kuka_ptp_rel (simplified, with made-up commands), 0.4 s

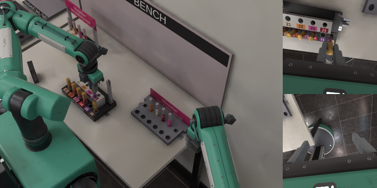R joints 109 63 -86 120 -72 103 -120, 459 -294 283, 0 0 -100, 0 -100 0, 110. L joints 115 64 -110 137 99 -84 74, 395 260 166, 1 -1 -100, 7 -100 1, 16. Torso joints 564. Camera -82 -697 1434, 38 50 -78, 78 -63 -3

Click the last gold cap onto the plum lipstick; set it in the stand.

R: PTP_REL {A1 0.14, A2 -0.07, A3 0.08, A4 -0.14, A5 0.16, A6 0.16, A7 -0.02}
L: PTP_REL {A1 -4.89, A2 4.14, A3 -5.83, A4 2.34, A5 -9.80, A6 4.31, A7 -1.02}
L: GRIP(0.0)
SET_torso({t1 -1.7})
